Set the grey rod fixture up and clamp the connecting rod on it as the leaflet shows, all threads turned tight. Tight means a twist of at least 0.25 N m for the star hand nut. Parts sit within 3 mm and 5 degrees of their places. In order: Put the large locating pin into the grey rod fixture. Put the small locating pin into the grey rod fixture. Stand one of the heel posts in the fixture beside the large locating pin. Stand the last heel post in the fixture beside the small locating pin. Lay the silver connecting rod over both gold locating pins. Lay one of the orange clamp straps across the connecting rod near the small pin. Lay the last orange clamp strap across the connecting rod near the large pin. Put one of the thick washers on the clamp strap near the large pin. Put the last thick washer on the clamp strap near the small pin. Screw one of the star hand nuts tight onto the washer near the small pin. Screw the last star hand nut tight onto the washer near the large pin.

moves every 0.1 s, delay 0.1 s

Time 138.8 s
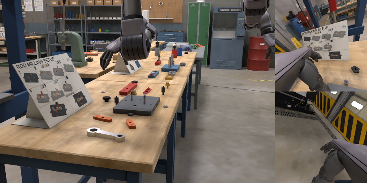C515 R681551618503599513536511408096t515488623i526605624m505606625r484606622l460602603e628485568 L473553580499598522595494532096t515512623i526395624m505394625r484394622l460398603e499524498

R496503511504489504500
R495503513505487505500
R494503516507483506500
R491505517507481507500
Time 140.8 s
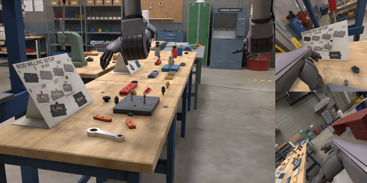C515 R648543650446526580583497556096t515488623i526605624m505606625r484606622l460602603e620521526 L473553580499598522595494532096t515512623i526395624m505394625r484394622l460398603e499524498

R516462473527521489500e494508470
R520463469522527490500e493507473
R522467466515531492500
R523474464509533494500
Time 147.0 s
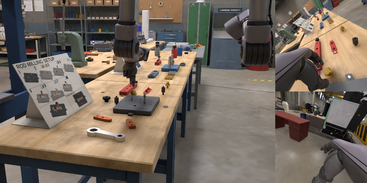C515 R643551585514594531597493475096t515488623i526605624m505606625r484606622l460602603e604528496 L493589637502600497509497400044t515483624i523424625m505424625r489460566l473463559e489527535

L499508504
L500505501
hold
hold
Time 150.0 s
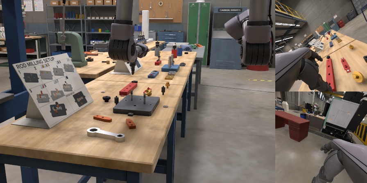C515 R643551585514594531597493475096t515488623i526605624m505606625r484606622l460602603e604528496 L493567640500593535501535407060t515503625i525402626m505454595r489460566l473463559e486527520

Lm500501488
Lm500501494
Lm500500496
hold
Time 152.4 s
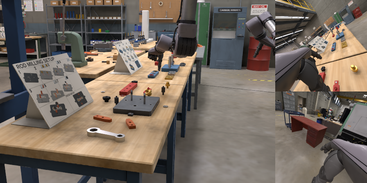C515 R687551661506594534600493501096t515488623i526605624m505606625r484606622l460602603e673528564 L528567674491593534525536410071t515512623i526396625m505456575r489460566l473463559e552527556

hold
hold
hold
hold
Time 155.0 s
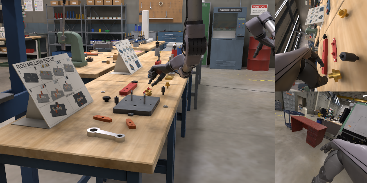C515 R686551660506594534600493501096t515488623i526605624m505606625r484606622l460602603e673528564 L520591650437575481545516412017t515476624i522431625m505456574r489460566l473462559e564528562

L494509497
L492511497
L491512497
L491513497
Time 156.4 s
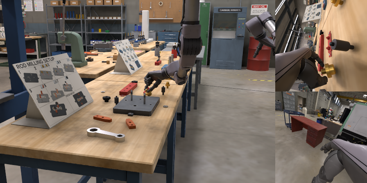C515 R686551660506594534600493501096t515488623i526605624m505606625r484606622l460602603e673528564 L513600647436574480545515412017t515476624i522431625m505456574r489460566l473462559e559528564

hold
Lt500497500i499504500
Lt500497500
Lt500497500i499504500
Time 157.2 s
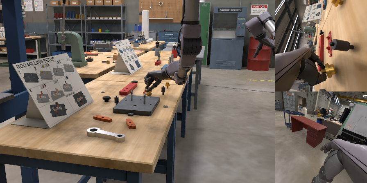C515 R686551660506594534600493501096t515488623i526605624m505606625r484606622l460602603e673528564 L513600647436574480545515412005t515468624i522440626m505456574r489460566l473462559e559528564

Lt502485495i499515494m500500497r500500498l500500498
Lt503475490i498524488r500500497
Lt503474488i498525487m500500497l500500497
L500499500t504474489i498527487m500500497r500500497
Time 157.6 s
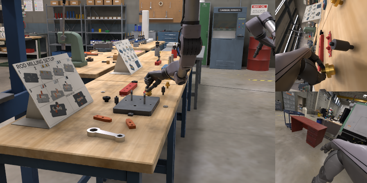C515 R686551660506594534600493501096t515488623i526605624m505606625r484606622l460602603e673528564 L513600647436574480545515412001t513465624i521442625m505456572r489460564l473462558e559528564

L500494500m500500497r500500497l500500498
L500490500500500499500t508475490m500500497l500500498
L499490500501501492500m500500497r500500497l500500498
L497491499501501483500
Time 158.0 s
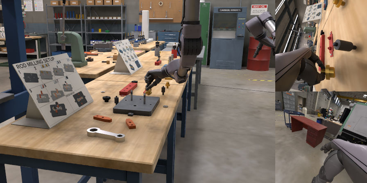C515 R686551660506594534600493501096t515488623i526605624m505606625r484606622l460602603e673528564 L514598646438576480545514412001t511465624i521443625m505456568r489460560l473462555e559528563

L495493498501502475500t509473489i498525487m500500497r500499497l500499498
L495495499502503471500
L495496499503504469500m500500497r500499498l500499498
L496498499503504468500
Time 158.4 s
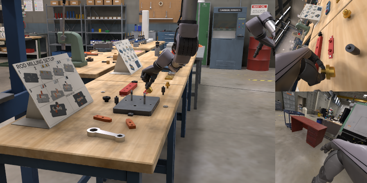C515 R686551660506594534600494501096t515488623i526605624m505606625r484606622l460602603e673528564 L513596646470594485545500411001t512465624i521443625m505456565r488459557l473461553e553528556

L496499499504504468500
L495500499504504468500m500499499r500498499l500499499
L495501498504504469500
L495502498505504470500
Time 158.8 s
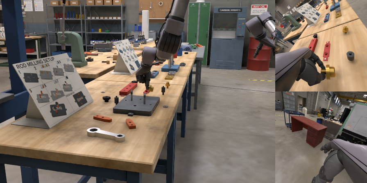C515 R686551660506594534600493501096t515488623i526605624m505606625r484606622l460602603e673528564 L513597646515599493535487407001t512465624i521443625m505456563r488458556l472460551e534524551

L495504498505503472500
L495505498504502474500
L495505499504501478500t510473489
L495505499504501482500
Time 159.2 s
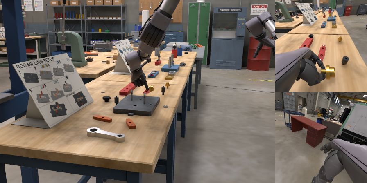C515 R686551660506594534600493501096t515488623i526605624m505606625r484606622l460602603e673528564 L513598645551586499525484404001t512465624i521443625m505455563r488457556l472460551e517517552

L496505499502500487500
L497505500501500491500
L499505500501500495500
L499504499501500497500
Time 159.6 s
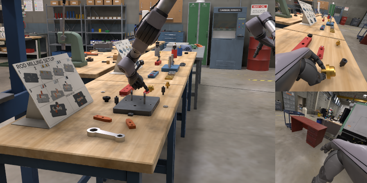C515 R686551660506594534600493501096t515488623i526605624m505606625r484606622l460602603e673528564 L513600645565576502521484404002t513466624i521443625m505455563r488457556l472460551e512514558

hold
hold
hold
L500503500
L500506500
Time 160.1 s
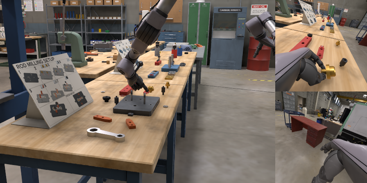C515 R686551660506594534600493501096t515488623i526605624m505606625r484606622l460602603e673528564 L512601645567575502521484403002t513466624i521443625m505455563r488457556l472460551e512514560

L500508500
L499509500
L499509500
L500509501t510472488
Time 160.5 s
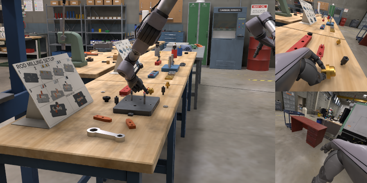C515 R686551660506594534600493501096t515488623i526605624m505606625r484606622l460602603e673528564 L512604645567575502521484403002t513466624i521443625m505455563r488457556l472460551e513515563

L500507501
L500505500
hold
hold
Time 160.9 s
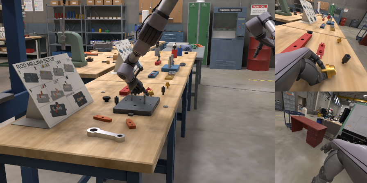C515 R686551660506594534600493501096t515488623i526605624m505606625r484606622l460602603e673528564 L513607645567575502521484403002t515466624i521443625m505455563r488457556l472460551e515516566

hold
L499501500t506478491i498520490
L498502500t506482493i499516493
L498502500t506485495i499514495
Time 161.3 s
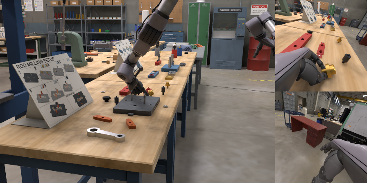C515 R686551660506594534600493501096t515488623i526605624m505606625r484606622l460602603e673528564 L512608645567575502521484403003t516466624i521442625m505455563r488457556l472460551e515516567

L498502500t505487496i499512496
L498502501t503488496i499510496
L498502501t501490497
Lt500491497i499510496
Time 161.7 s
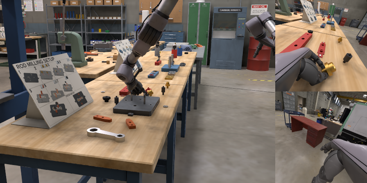C515 R686551660506594534600493501096t515488623i526605624m505606625r484606622l460602603e673528564 L512608645567575502521484403004t519466624i521441626m505455563r488457556l472460551e515516568

L499501499t500491498i499509497
Li499508498
Lt501491498i499507498
Lt501493498i500505498
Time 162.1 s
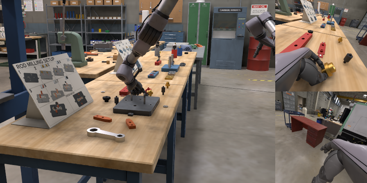C515 R686551660506594534600493501096t515488623i526605624m505606625r484606622l460602603e673528564 L511609645567574502521484403004t517467624i521442625m505455563r488457556l472460551e515516569

Lt501498499i500502499
Lt500501500i500499500
hold
Li500499500
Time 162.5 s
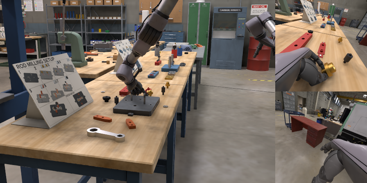C515 R686551660506594534600493501096t515488623i526605624m505606625r484606622l460602603e673528564 L511609645567574502521484403006t517469625i521441625m505455563r488457556l472460551e515516569

Lt500501500i500498500
Lt500502499i500496500
Lt500507499i501490500m500501503r500501503l500501502
Lt499509499i501485500m500501506r500503506l500502505
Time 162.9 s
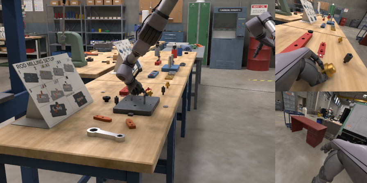C515 R686551660506594534600493501096t515488623i526605624m505606625r484606622l460602603e673528564 L511609645567574502521484403008t517470625i522440625m505455563r488457556l472460551e515516569

L500501500t499508500i502483500m500500507r500503506l501502506
Li502484501m500500506r500502506l500501505
Li501487501m500500506r500500505l500500503
Lt499501500l500500502
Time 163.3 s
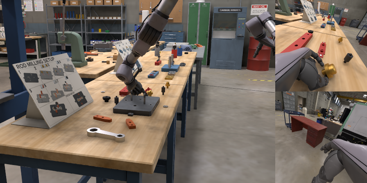C515 R686551660506594534600493501096t515488623i526605624m505606625r484606622l460602603e673528564 L511609645567574502521484403022t516479624i523428624m505456570r489460562l473462557e514516569

Lr500500502
Li501492502
Li501493502
hold
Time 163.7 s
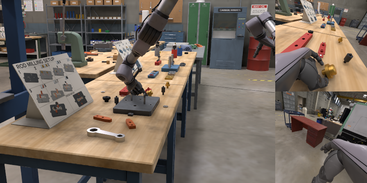C515 R686551660506594534600493501096t515488623i526605624m505606625r484606622l460602603e673528564 L511608645567574502521485403024t515480624i523425624m505456574r489460566l473462559e514516569

Li501493502
Li501494501
Li501494501
hold
L502502499
L502498499
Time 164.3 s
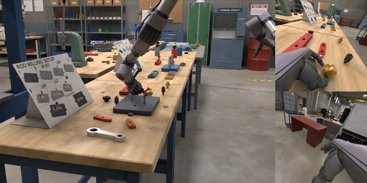C515 R686551660506594534600493501096t515488623i526605624m505606625r484606622l460602603e673528564 L511608645567574503521485403024t515480624i523426626m505456574r489460566l473462559e514516569

L502492500
L501481501i500502500
L501474500499500503500t500503500i500502499
L504475499500501511500i500503499
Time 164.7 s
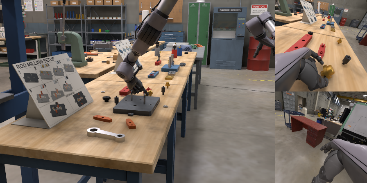C515 R686551660506594534600493501096t515488623i526605624m505606625r484606622l460602603e673528564 L511604645567575502521484403027t515480624i523421626m505456574r489460566l473462559e513515564

L510478499501501519500
L513483500501502523500
L513488500502502524500
L513491501502502526500
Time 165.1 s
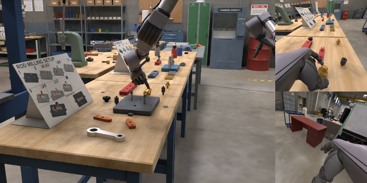C515 R686551660506594534600493501096t515488623i526605624m505606625r484606622l460602603e673528564 L514595645546589500522489403028t515483624i523424625m505456574r489460566l473462559e515516549

L514494500501502529500
L515496500500502532500
L516498499500502533500
L516500499500502532500
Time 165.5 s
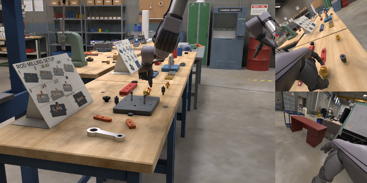C515 R686551660506594534600493501096t515488623i526605624m505606625r484606622l460602603e673528564 L517592645505600500522499402028t515483624i523424625m505456574r489460566l473462559e534523544

L515503499499502531500
L513504500499502526500
L512504500499502520500
L509505500499502514500
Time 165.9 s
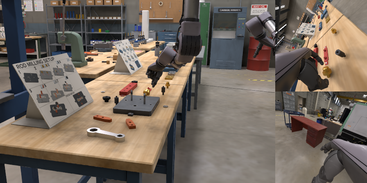C515 R686551660506594534600493501096t515488623i526605624m505606625r484606622l460602603e673528564 L522592645462592499518506402028t515483624i523424625m505456574r489460566l473462559e556526545

L506505500500501509500
L504504499500501506500
L502503499
L501502500
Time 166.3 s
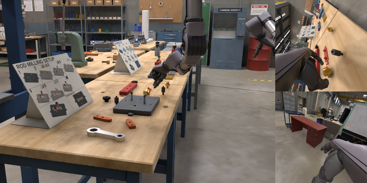C515 R686551660506594534600493501096t515488623i526605624m505606625r484606622l460602603e673528564 L524593645448585499515508401028t515483624i523424625m505456574r489460566l473462559e561526546

hold
hold
hold
L498498502500498500500
L496495505501496499500
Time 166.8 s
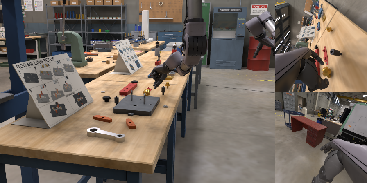C515 R686551660506594534600493501096t515488623i526605624m505606625r484606622l460602603e673528564 L525593645447585499515508401028t515483624i523424625m505456574r489460566l473462559e561526546

L495494508502491497500
L494494509502485496500
L493495510503478495500
L492496512503472494500
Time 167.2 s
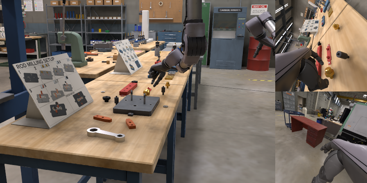C515 R686551660506594534600493501096t515488623i526605624m505606625r484606622l460602603e673528564 L522591648452588492532509406028t515483624i523424625m505456574r489460566l473462559e561527550

L491497512502469495500
L492498512501468496500
L492499511500469498500
L492500511499470499500
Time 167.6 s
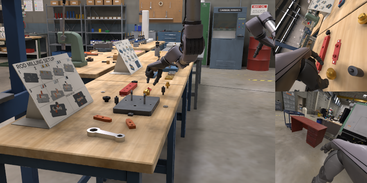C515 R686551660506594534600493501096t515488623i526605624m505606625r484606622l460602603e673528564 L519590652466591477571509431028t515483624i523424625m505456574r489460566l473462559e562528566

L493501510498473500500
L495502508498478501500
L496503505498484501500
L496502505498490501500
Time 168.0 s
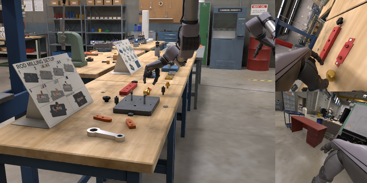C515 R686551660506594534600493501096t515488623i526605624m505606625r484606622l460602603e673528564 L517591655477591464592508462028t515483624i523424625m505456574r489460566l473462559e561525584

L497503503498494501500
L499502502499497500500
hold
hold
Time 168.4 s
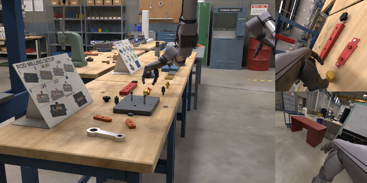C515 R686551660506594534600493501096t515488623i526605624m505606625r484606622l460602603e673528564 L516592656480590461595508469028t515483624i523424625m505456574r489460566l473462559e560523591

L500501500
hold
hold
hold
L499504499
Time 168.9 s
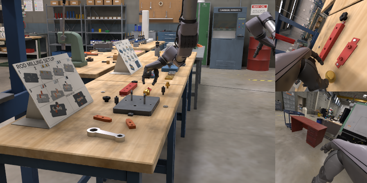C515 R686551660506594534600493501096t515488623i526605624m505606625r484606622l460602603e673528564 L516592656480590461595507469028t515483624i523424625m505456574r489460566l473462559e560523592

L498508497
L498510496
L498511495
L498512495
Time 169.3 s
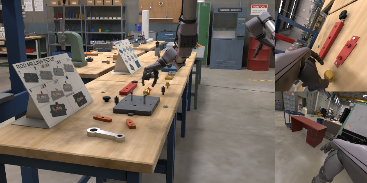C515 R686551660506594534600493501096t515488623i526605624m505606625r484606622l460602603e673528564 L515595655480590460595507469028t515483624i523424625m505456574r489460566l473462559e560523592

L498513496
L498512496
L498511496500501500500
L498508497
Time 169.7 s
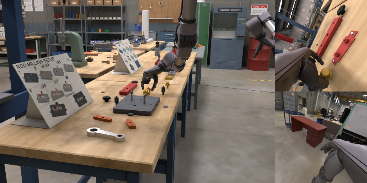C515 R686551660506594534600493501096t515488623i526605624m505606625r484606622l460602603e673528564 L514601653480590460595507469028t515483624i523424625m505456574r489460566l473462559e559522592

L499505498
hold
hold
hold
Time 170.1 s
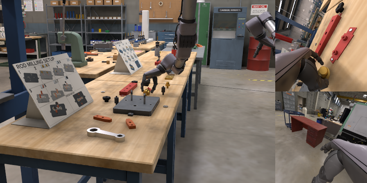C515 R686551660506594534600493501096t515488623i526605624m505606625r484606622l460602603e673528564 L514603652480590461595508468028t515483624i523424625m505456574r489460566l473462559e559522592

Lt500497500i500503500
Lt500496500i500504500
Lt500496500i500504500
Lt500496500i500504500
Li500504500
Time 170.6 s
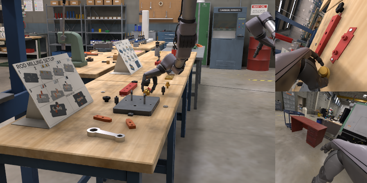C515 R686551660506594534600493501096t515488623i526605624m505606625r484606622l460602603e673528564 L514603652480590461595508468022t515479624i523428625m505456574r489460566l473462559e559522592

Lt500497500i500504500
Lt500497500i500499500
Lt500497500i500498500
Lt500497500
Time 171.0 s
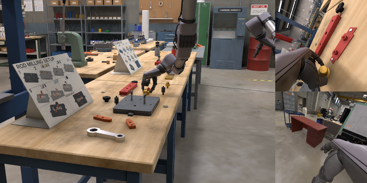C515 R686551660506594534600493501096t515488623i526605624m505606625r484606622l460602603e673528564 L514603652480590461595508468018t515476624i523430625m505456574r489460566l473462559e559522592

Lt500501500i500501500
Lt500494499i499508499m500500499r500500499
L499500500m500500498r500500498l500500499
Lt500493499i499507499m500500497r500500497l500500498
Lt501492498i500507498m500500497r500500497
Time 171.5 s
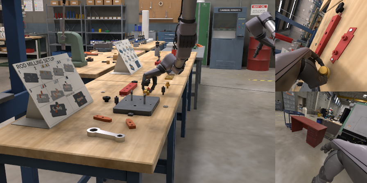C515 R686551660506594534600493501096t515488623i526605624m505606625r484606622l460602603e673528564 L514603652480590461595508468015t515474624i522432625m505456573r489460566l473462559e558522592

L500498500t501491498i499509498m500500497r500500497l500500498
L500493500t501490498i499510497m500500497r500500497l500500498
L500486498503500500500t501489498i499511497m500500497r500500497l500500498
L499481495509499500500t502488497i499512496m500500497l500500498
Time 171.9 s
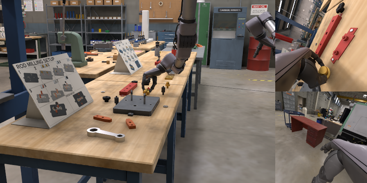C515 R686551660506594534600493501096t515488623i526605624m505606625r484606622l460602603e673528564 L514602652480590461595507468013t515473624i522433625m505456569r489460561l473462556e559523591

L497479489516499499500t502486497i499514496m500500497r500499498l500500498
L495479483523498499500t502485496i499515495l500499498
L494481476527497499500t502484496i499516495
L494483473529496498500t502483495i498518494r500499499l500499499
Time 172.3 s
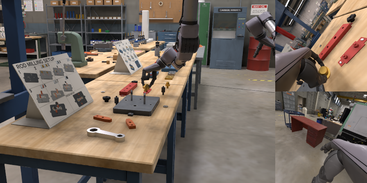C515 R686551660506594534600494501096t515488623i526605624m505606625r484606622l460602603e673528564 L513593648481596482595514473012t514472624i522433625m505456566r488459559l473462554e558527573

L493486470526494498500t503482495i498519494l500499499
L492487465522492499500t503481494i498520493
L491488460516490499500t504480494i498521493m500499499
L489490456508488499500t504478493i498522492
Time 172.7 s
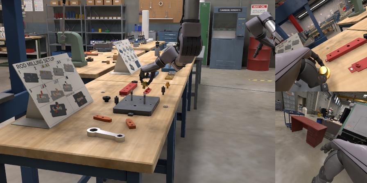C515 R686551660506594534600494501096t515488623i526605624m505606625r484606622l460602603e673528564 L510587636482597519597520488012t514472624i522433626m505456565r488458558l472461552e556526546

L488492456502486499500i498523491r500499499
L488494456500486500500t505477492i498524490m500500499l500500499
L489496454499486500500t505476492i498525490r500499499l500499499
L489498455498486500500
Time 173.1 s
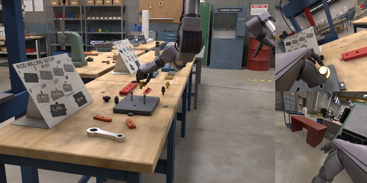C515 R686551660506594534600494501096t515488623i526605624m505606625r484606622l460602603e673528564 L506583617479595522598520509012t513471624i522434626m505455564r488457557l472460552e553522530

L488500455499485499500
L488502454501485498500
L489504456505487496500
L489506459511490493500
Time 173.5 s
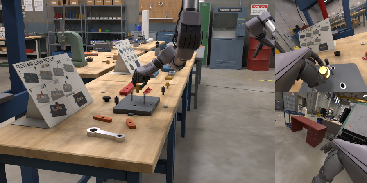C515 R686551660506594534600494501096t515488623i526605624m505606625r484606622l460602603e673528564 L501583596476596518594518530012t514471624i522434626m505455564r488457557l472460551e549516519

L490509465516493491500
L492510472517496491500
L495512483514498493500
L498514492508499497500
